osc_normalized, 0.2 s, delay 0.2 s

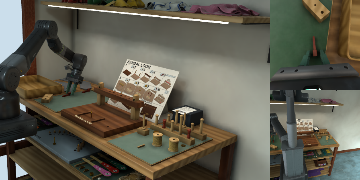R 592 265 25, -41 -9 -91, -22 98 0, 34. Base. Camera -520 -1515 626, 66 70 -26, 73 -68 5

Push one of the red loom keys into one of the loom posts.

[0.000, 0.000, -0.003, 0.000, 0.000, 0.000, 1.00, 0.000, 0.000, 0.000]
